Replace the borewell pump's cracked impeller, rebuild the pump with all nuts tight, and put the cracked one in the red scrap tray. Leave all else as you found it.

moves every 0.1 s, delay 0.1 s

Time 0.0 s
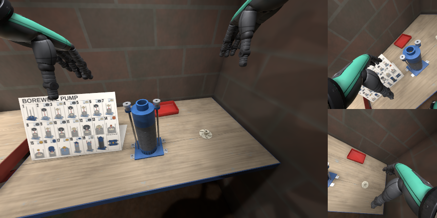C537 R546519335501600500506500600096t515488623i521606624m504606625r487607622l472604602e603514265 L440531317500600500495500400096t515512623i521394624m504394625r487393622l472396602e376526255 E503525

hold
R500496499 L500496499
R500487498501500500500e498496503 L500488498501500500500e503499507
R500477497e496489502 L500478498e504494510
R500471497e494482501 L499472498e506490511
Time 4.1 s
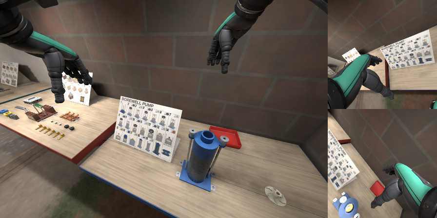C535 R538522348501600500499500600096t515488623i521606624m504606625r487607622l472604602e596521282 L434533322500600500502500400096t515512623i521394624m504394625r487393622l472396602e379539263 E499528

E420552
E445536
hold
hold
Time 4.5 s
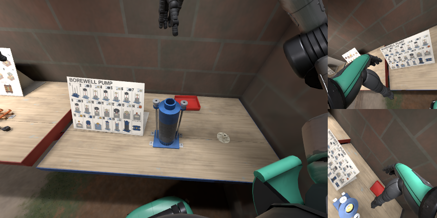C546 R500518356501600500469500595096t515488623i521606624m504606625r487607622l472604602e575517311 L409529300500600500532500405096t515512623i521394624m504394625r487393622l472396602e374535227 E481539

hold
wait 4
Rr500499500
Ri501500500m501500500r500480501l501492504
Ri502500500m502500500r501448487l503463506
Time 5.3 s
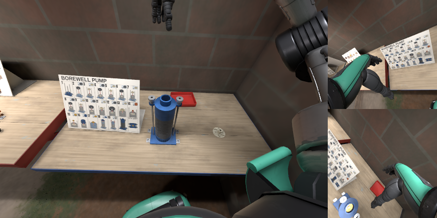C547 R497518356501600500467500594096t515488623i521606624m504606625r487605622l472604602e573517313 L407529298500600500534500406096t515512623i521394624m504394625r487393622l472396602e374535224 E480540

Ri502500500r502438457l507439486
Rr502461448l506448460
Rr502488463l504476456
Rr501499488l500497472
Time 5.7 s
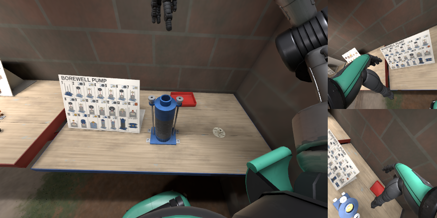C547 R497518356501600500467500594096t515488623i523606624m506606625r490540575l479538578e573517313 L407529298500600500534500406096t515512623i521394624m504394625r487393622l472396602e374535224 E480540

Rr500500498l500500492
Rr500500498l501500498
R499500499500500501500r500501497l500500498
R496502499498500502500r500500498l500500498
R492504497496500505500r500500499l500500499
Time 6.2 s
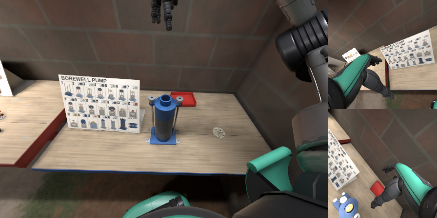C547 R497518356500600500467500594096t515488623i523606624m506606625r490540568l479538561e573517313 L407529298500600500534500406096t515512623i521394624m504394625r487393622l472396602e374535224 E480540

R487507496495499508500r500500499
R483509494493499510500e502506501
R478510492490500513500e499506502
R474510489487501515500e500508502
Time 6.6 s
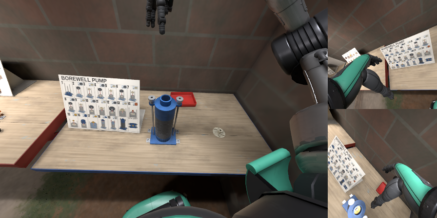C547 R491521354490599493465503594096t515488623i523606624m506606625r490540566l479538560e573519313 L407529298500600500534500406096t515512623i521394624m504394625r487393622l472396602e374535224 E480540

R471511486484501518500e500512503
R468508483481501521500e500513503
R467507481477503522500e501517503
R466503480473504524500e500516503
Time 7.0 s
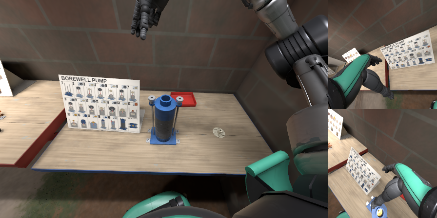C547 R478525348466590472465515592096t515488623i523606624m506606625r490540566l479538560e573523314 L407529298500600500534500406096t515512623i521394624m504394625r487393622l472396602e374535224 E480540

R466498479468506526500e500519503
R467493480463507527500e500523503
R470488483457509526500e500523502
R474482488452510526500e501523501
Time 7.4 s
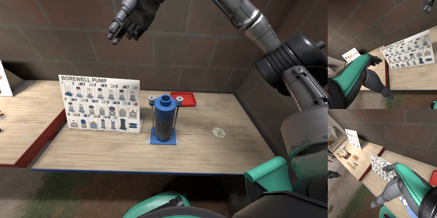C547 R463523338436553445462540583096t515488623i523606624m506606625r490540566l479538560e572531316 L407529298500600500534500406096t515512623i521394624m504394625r487393622l472396602e374535224 E480540

R479477496447511526500e502525500
R485477506441512525500e502528499
R491477517438512524500e502527498
R496480524443511523500e504524497
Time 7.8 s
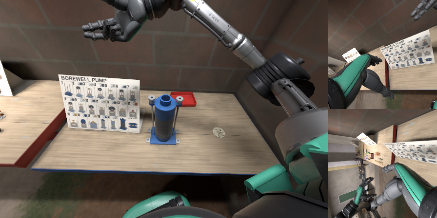C547 R452511337419471448448576538096t515488623i523606624m506606625r490540566l479538560e573543316 L407529298500600500534500406096t515512623i521394624m504394625r487393622l472396602e374535224 E480540

R499484523456511521500e506519496
R500485516471513519500e506512496
R502484510480514517500e507506496
R502486508479513516500e506501498
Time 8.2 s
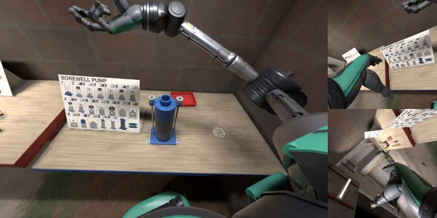C547 R452502347430430490429570507096t515488623i523606624m506606625r490540566l479538560e575548314 L407529298500600500534500406096t515512623i521394624m504394625r487393622l472396602e374535224 E480540

R502489511470511516500
R501497515462509516500
R503506518458509515500
R505517519456510514500
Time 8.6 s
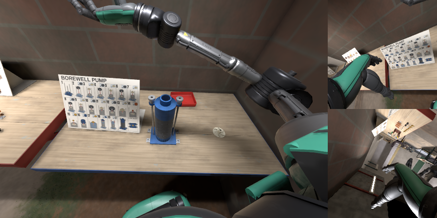C547 R453498353447420527416554494096t515488623i523606624m506606625r490540566l479538560e576547314 L407529298500600500534500406096t515512623i521394624m504394625r487393622l472396602e374535225 E480540

R509527519455512514500e499492501
R512538517455514513500e499493501
R516548514456516511500e501492500
R519557510454518511500e500490501
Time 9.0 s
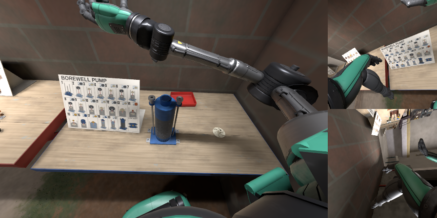C547 R458509362471446579405526483096t515488623i523606624m506606625r490540566l479538560e576544315 L407529298500600500534500406096t515512623i521394624m504394625r487393622l472396602e374535225 E480540

R517561504450518513500e497484502
R508559499449515516500e491479504
R501548496451514519500e488473504
R499543494453516521500e487472503
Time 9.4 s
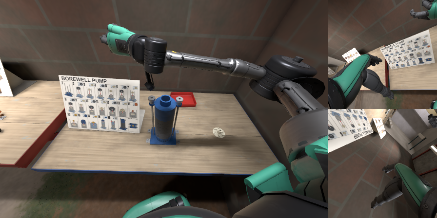C547 R465539365499516599400495499096t515488623i523606624m506606625r490540566l479538560e573535316 L407529298500600500534500406096t515512623i521394624m504394625r487393622l472396602e374535225 E480540

R502536492456519521500e487471501
R505532490460523520500e488472500
R510527489463527519500e489470498
R512522489466531518500e490470496 Le500499499
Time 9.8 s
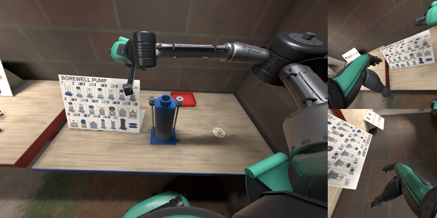C547 R466554362509565576408476532096t515488623i523606624m506606625r490540566l479538560e570526316 L407529298500600500534500406096t515512623i521394624m504394625r487393622l472396602e374535225 E480540

R515517490469534517500e489471495
R518515490472537516500e490473494
R520509492477539515500e491472492
R521506493480540514500e491471490
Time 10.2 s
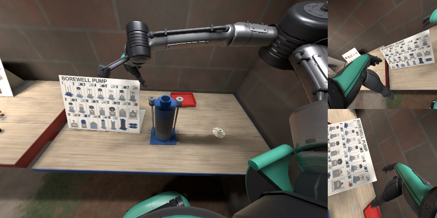C547 R472564356514593533442480579096t515488623i523606624m506606625r490540566l479538560e566515314 L407530298500600500534500406096t515512623i521394624m504394625r487393622l472396602e374535224 E480540

R521501494484541513500e493472489
R522497495487542512500e493475489
R522495495489541511500e495478489
R522492496492541510500e494478488
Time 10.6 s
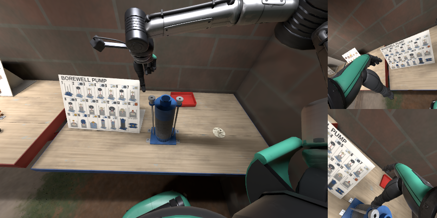C547 R481565352504600504499496600096t515488623i523606624m506606625r490540566l479538560e563504310 L407529298500600500534500406096t515512623i521394624m504394625r487393622l472396602e374535224 E480540

R522490496494540508500e494478487
R522489496496539507500e495479486
R521488496497537507500e496481487
R521488495498536505500e497483487
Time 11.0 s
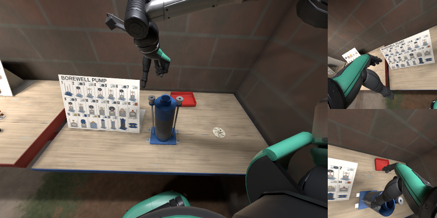C547 R490562350489599497553509584096t515488623i523606624m506606625r490540566l479538560e562495304 L407529298500600500534500406096t515512623i521394624m504394625r487393622l472396602e374535224 E480540

R522489493499534503500e497485488
R523492490499532501500e497488490
R524493487498530498500e498490491
R524495484496528496500e498493494
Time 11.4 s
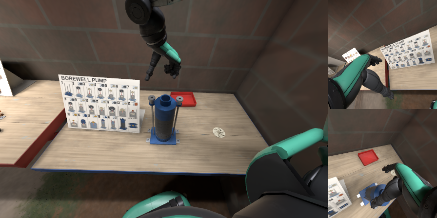C547 R499557347482598503586514548096t515488623i523606624m506606625r490540566l479538560e561488299 L407529298500600500534500406096t515512623i521394624m504394625r487393622l472396602e374535225 E480540

R523496483496525494500e498495495
R522496483496522493500e498496496
R519497483496518493500
R516496485496515494500
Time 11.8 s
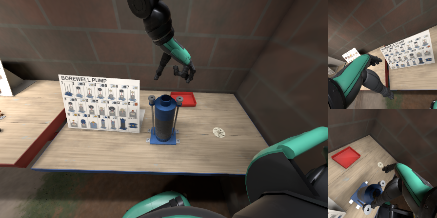C547 R509555340490599504599510512096t515488623i523606624m506606625r490540566l479538560e561486297 L407529298500600500534500406096t515512623i521394624m504394625r487393622l472396602e374535225 E480540

R513496488497513494500
R510497490498510495500
R507498493499507496500
R504498496499504498500
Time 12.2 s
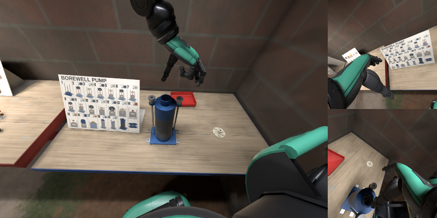C547 R515554335498600501600502492096t515488623i523606624m506606625r490540566l479538560e561485296 L407529298500600500534500406096t515512623i521394624m504394625r487393622l472396602e374535225 E480540

R502499498
hold
hold
hold
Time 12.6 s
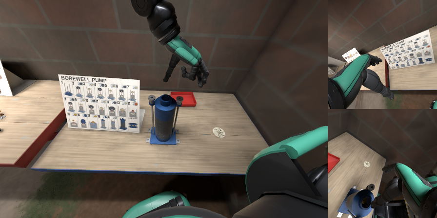C547 R516553333500600500599500489096t515488623i523606624m506606625r490540566l479538560e561485296 L407529298500600500534500406096t515512623i521394624m504394625r487393622l472396602e374535225 E480540

R500507500t500504501i500493501m500496500
R500515500t500509501i500487501m500491500
R500518500t500511501i500486501m500488500
R500516500t500513500i501489500m500488500
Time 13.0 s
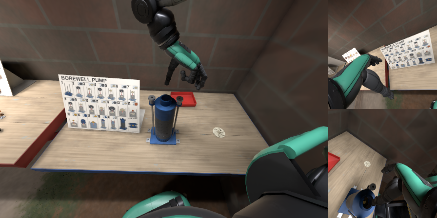C547 R516558333500600500599500489083t515497624i523593626m506597625r490540566l479538560e560486297 L407529298500600500534500406096t515512623i521394624m504394625r487393622l472396602e374535225 E480540

R500509499t500512500i500489500m500488500
Rt500512500i500489500m500488500
R500500500500500499500t500513500i500489500m500488500
R500499500t500512500i500489500m500488500
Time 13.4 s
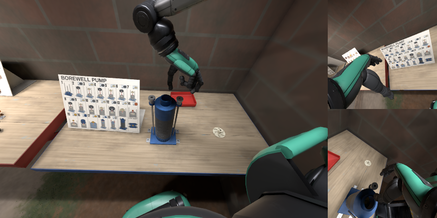C547 R516561333500600500599500489057t515510624i523580626m506584625r490540566l479538560e560487298 L407529298500600500534500406096t515512623i521394624m504394625r487393622l472396602e374535225 E480540

Rt500510500i500495500m500489500
Rt500502500i500496500m500495500
Rt500502500m500497500
Rt500500499
